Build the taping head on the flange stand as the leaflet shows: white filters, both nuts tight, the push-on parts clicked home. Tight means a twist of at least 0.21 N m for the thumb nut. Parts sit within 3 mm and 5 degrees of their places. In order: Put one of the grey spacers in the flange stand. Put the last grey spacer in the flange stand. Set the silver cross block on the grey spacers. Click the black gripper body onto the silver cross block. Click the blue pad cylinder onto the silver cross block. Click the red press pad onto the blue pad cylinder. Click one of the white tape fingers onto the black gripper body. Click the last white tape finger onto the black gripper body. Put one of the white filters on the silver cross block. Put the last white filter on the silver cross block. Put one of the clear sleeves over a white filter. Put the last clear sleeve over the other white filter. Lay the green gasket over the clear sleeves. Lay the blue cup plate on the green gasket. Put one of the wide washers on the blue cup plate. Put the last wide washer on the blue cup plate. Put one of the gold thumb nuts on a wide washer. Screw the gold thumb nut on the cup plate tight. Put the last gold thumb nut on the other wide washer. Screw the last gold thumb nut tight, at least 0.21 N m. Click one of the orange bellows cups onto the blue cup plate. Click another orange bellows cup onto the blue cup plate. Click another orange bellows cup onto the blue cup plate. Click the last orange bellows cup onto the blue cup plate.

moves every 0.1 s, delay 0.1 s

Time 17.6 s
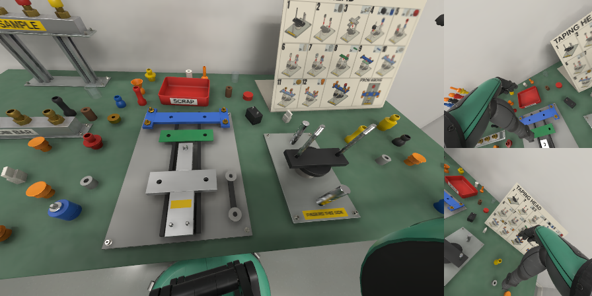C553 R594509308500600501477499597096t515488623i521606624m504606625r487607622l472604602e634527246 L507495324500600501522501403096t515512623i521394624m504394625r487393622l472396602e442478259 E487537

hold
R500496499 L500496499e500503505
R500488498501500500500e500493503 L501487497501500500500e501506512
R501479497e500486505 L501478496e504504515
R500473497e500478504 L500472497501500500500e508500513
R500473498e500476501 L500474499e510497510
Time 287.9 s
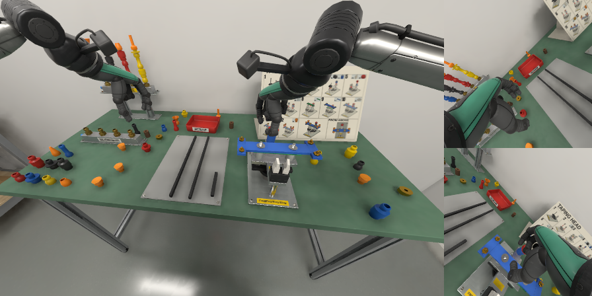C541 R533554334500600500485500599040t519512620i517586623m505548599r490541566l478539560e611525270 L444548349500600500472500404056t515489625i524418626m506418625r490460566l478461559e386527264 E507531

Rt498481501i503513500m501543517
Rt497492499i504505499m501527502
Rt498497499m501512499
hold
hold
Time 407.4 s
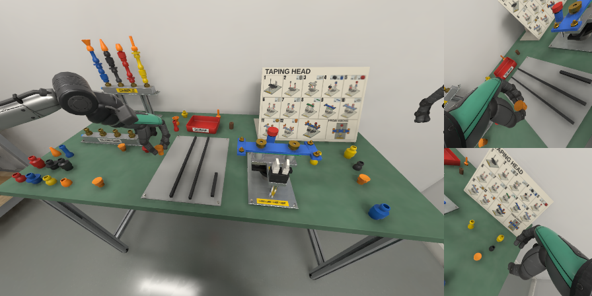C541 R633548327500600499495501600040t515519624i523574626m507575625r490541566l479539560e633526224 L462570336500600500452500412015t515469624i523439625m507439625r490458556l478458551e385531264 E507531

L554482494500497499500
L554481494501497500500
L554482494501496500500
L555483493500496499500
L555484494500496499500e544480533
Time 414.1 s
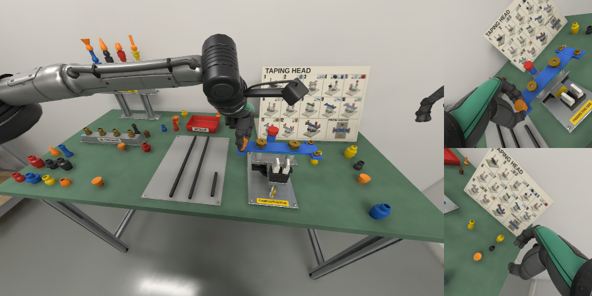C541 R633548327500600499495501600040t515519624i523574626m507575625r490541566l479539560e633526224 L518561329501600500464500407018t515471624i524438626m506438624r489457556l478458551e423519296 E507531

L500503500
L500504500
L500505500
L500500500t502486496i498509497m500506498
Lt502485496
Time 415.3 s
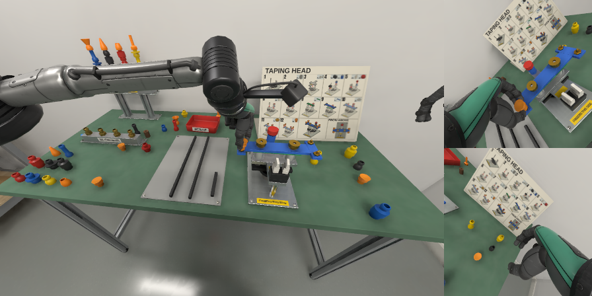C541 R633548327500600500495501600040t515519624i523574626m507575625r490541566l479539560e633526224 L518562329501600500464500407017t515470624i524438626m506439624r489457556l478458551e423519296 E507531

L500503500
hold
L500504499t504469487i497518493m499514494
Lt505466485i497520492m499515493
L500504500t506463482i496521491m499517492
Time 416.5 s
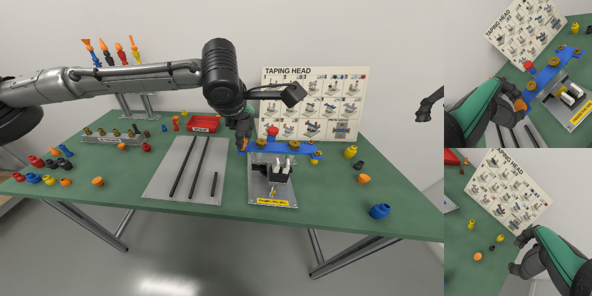C541 R633548327500600500495500600040t515519624i523574626m507575625r490541566l479539560e633526224 L518562329501600501464501407015t515469624i525438626m505439624r489457556l478458551e423520297 E507531

L500507500
L500509500
L500510500
L500511500
hold
hold
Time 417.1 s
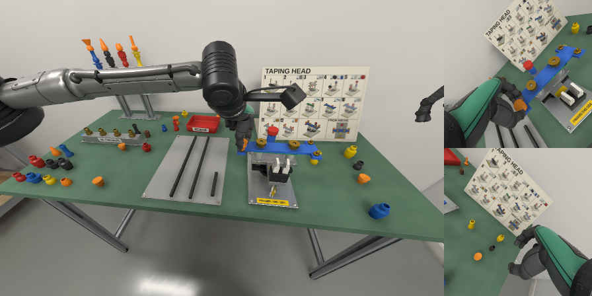C541 R633548327500600500495500600040t515519624i523574626m507575625r490541566l479539560e633526224 L518563330501600501464501407015t515469623i525438626m505439624r489457556l478458551e423520297 E507531

L500506500
L500502500
L500500500
L500498500
L500497500
Lt504466484i496520492m500515493
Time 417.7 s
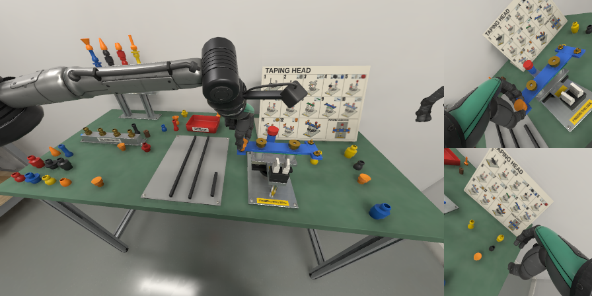C541 R633548327500600499495501600040t515519624i523574626m507575625r490541566l479539560e633526224 L518562329501600500464500407016t515470624i525438626m505439624r489457556l478458551e423520296 E507531

Lt503472489i497516494m500512495
Lt504468486i496518493m500514493
Lt503474490i497515495m500512495
L500499500t501491497i499505498m500504498
Lt500501500i500499500m500499500
Lt500501500
Lt500501500i500498500m500498500
L500500499t500501500i500498500m500498500
Lt500504500i500494500m500494500r500501501l500501501
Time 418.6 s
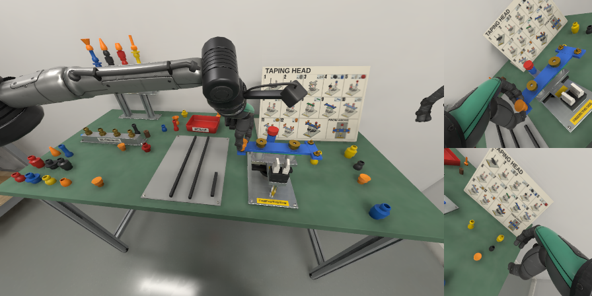C541 R633548327500600500495501600040t515519624i523574626m507575625r490541566l479539560e633526224 L518562329501600500464500407022t515473624i525435626m505436625r489457556l478458551e423520296 E507531

Lt500507500i499493500m500490500r500501502
Lt500505500m501492500r500502506l501502505
L500500500m501497500r500501504l501501504
Lr501503504l501502504
Lr501502503l500500504
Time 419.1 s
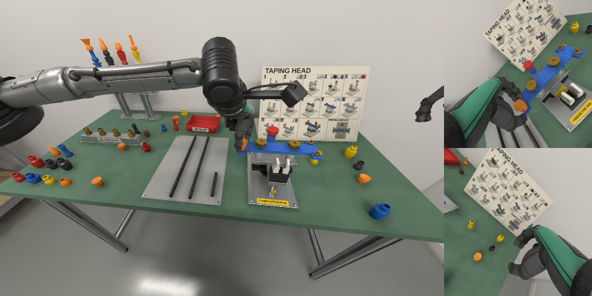C541 R633548327500600499495501600040t515519624i523574626m507575625r490541566l479539560e633526224 L518562329501600500464500407035t514478624i524429626m506428625r490460562l479461556e423520296 E507531

Lr500501503
L500498500t501502501i499497500m500497501r500500502
L499488500t501505501i499494500m500494501l501500502
L496477500500498500500t500505500r500499501
L480473500500491500500r500499501e489487492
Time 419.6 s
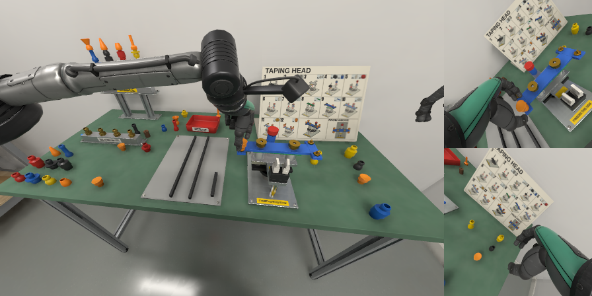C541 R633548327500600499495501600040t515519624i523574626m507575625r490541566l479539560e633526224 L518557329501600500465500406044t515482625i523424626m506424626r490461565l479461560e423518296 E507531

L462478499500485501500r500499501e477489486
L449488501501482500500e467497482
L443501503500481500500r500500501e465504480
L442507506500481501500
L444510508499481501500
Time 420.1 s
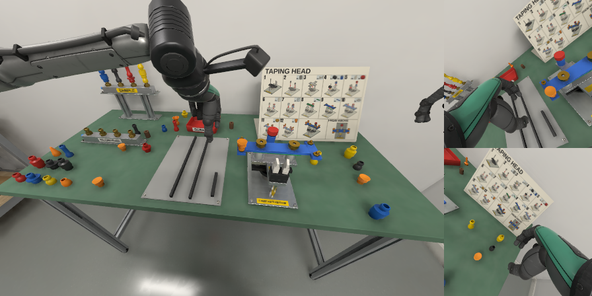C541 R633548327500600499495501600040t515519624i523574626m507575625r490541566l479539560e633526224 L490553331501600501498501400046t515484624i523423626m506423626r490460566l479461560e408517286 E507531

L445513509499481501500
L445515511500481501500
L445515512500482501500e476512479
L446516514500482501500e479509479
L447517516500481501500
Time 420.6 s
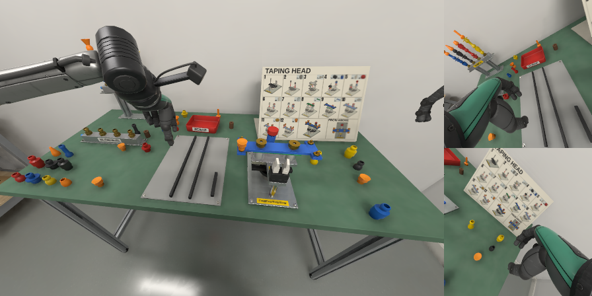C541 R633548327500600500495500600040t515519624i523574626m507575625r490541566l479539560e633526224 L461561337501600500532500405046t515484624i523423626m506423626r490460566l479461560e394524275 E507531

L448517517500481501500
L450517518500481500500
L450518520500481500500
L450519522500481501500
L451519523500481501500e496504495
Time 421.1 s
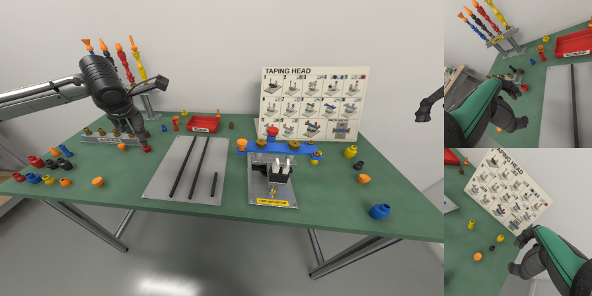C541 R633548327500600500495500600040t515519624i523574626m507575625r490541566l479539560e633526224 L437570347501600500560500420046t515484624i523423626m506423626r490460566l479461560e388530268 E507531

L453520524500482501500
L454519526501482501500
L454521527501481501500
L456521529501481500500
L458521530500482501500
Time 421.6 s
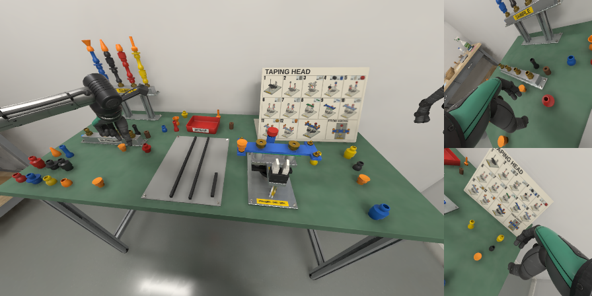C541 R633548327500600500495500600040t515519624i523574626m507575625r490541566l479539560e633526224 L412581360501600500583500444046t515484624i523423626m506423626r490460566l479461560e390532271 E507531

L463521528500483501500e515502521
L472519523501487501500e514501518
L482514516501490501500
L492507509
hold
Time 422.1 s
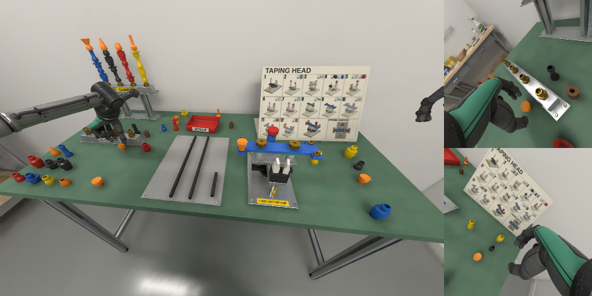C541 R633548327500600500495501600040t515519624i523574626m507575625r490541566l479539560e633526224 L398589370500600499593500463046t515484624i523423626m506423626r490460566l479461560e396533279 E507531

L501500500501500500500
L501499500
L500500500
L499507500
L498514499
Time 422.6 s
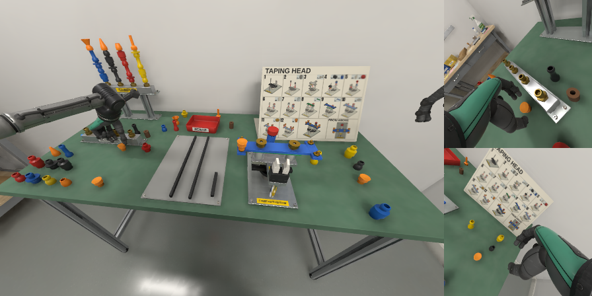C541 R633548327500600499495501600040t515519624i523574626m507575625r490541566l479539560e633526224 L398590371500600500593500463046t515484624i523423626m506423626r490460566l479461560e396534279 E507531

L498516499
L498514499
L500509500
hold
hold
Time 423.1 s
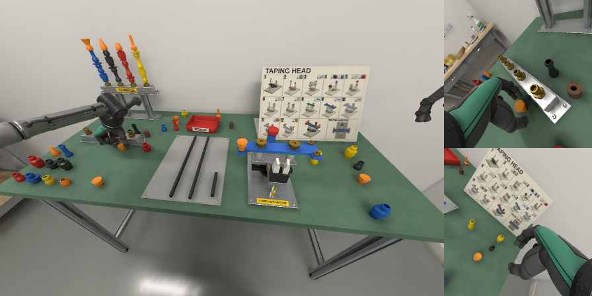C541 R633548327500600499495501600040t515519624i523574626m507575625r490541566l479539560e633526224 L398596370500600500593500463046t515484624i523423626m506423626r490460566l479461560e396536279 E507531

hold
L499500499t500494500i500506499m500506499
L499501499t500489500i500512499m500512499
Lt500488500i500513500m500512500
Lt500489500i500510500m500510500
Lt500497500i500504500m500505500
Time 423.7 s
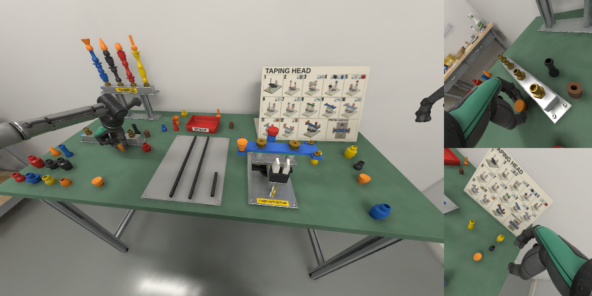C541 R633548327500600499495501600040t515519624i523574626m507575625r490541566l479539560e633526224 L398597370500600500593500463022t515472624i523435626m506435625r490460566l479461560e396536279 E507531

Lt500501500m500501500
Lt501497499i500503499m500501499r500500499l500500499
Lt501491498i500504499m500503499r500500497l500500497
Lt502489497i499505499m500504498
Lt501490497r500500497l501500497
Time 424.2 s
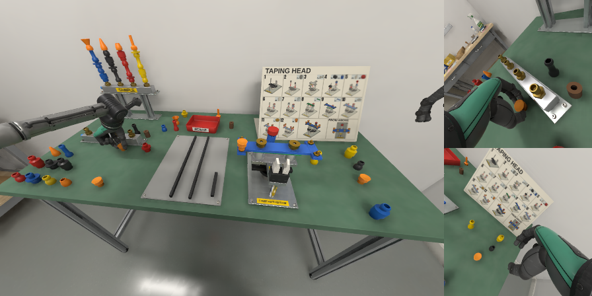C541 R633548327500600499495501600040t515519624i523574626m507575625r490541566l479539560e633526224 L398597370500600500593500463019t515471624i524437625m506437625r490460564l479461558e396536279 E507531

Lt501490497i499507498m500506498r500500497l501500497
Lt501491498
Lr500500497l500500498
Lt501493499i499505499m499503499r500500497l500500498
L500498499t501494498i499503499l500500498
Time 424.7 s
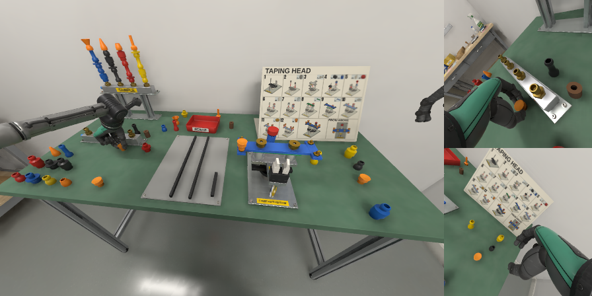C541 R633548327500600499495501600040t515519624i523574626m507575625r490541566l479539560e633526224 L398597370500600500593500463016t515470624i524438625m507439624r491460560l479461554e396536279 E507531

L503489497500501500500r499499498l500499498
L508479494500502500500
L520473487500505500500t500494499i500504499l500499499
L533471479500508500500
L541473475500509500500t500493499r500498499l500499499e492490489
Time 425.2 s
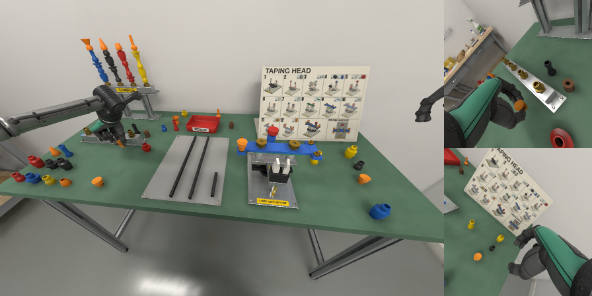C541 R633548327500600499495501600040t515519624i523574626m507575625r490541566l479539560e633526224 L408585364499600501590501456016t515470624i524438625m506439624r490460558l478459552e393533275 E507531

L544475475500509500500t501492498i499505499
L546477476499509499500t501491498m500504499l500499499
L547478477499509499500r500499499
L549478480499510500500t501490497i499506498
L550479481499510500500i499507498m500505498e509489510
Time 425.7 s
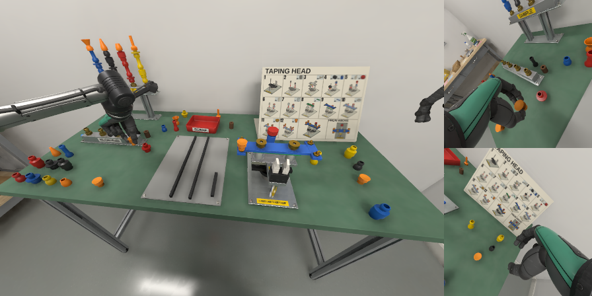C541 R633548327500600499495501600040t515519624i523574626m507575625r490541566l479539560e633526224 L430575353500600501582501443016t515469624i523438625m506439625r490458556l478458551e392530275 E507531

L551479482499509499500
L551479483499509499500
L551480485499509500500
L551481487499510500500t501492498i499505499m500503499e523487520
L552481488500509499500t501490498m500504499e526486520
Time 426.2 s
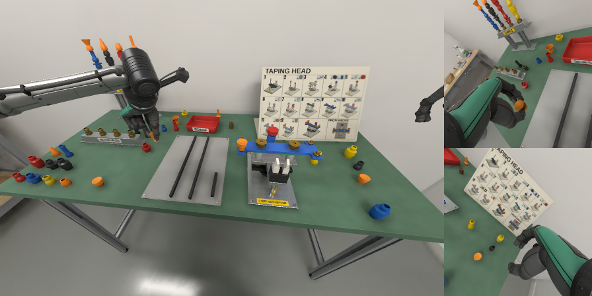C541 R633548327500600499495501600040t515519624i523574626m507575625r490541566l479539560e633526224 L459563344500600500570500428015t514469624i523439625m506440625r490458556l478458551e401523283 E507531

L553482489500509499500t501492498m500503499e528481519
L554482491500510500500t501493499e533470515
L553484492499510500500t501492498e536469513
L553484494499509499500t502490497i499506498m500504498e536476512
L554485496500509499500e539477510
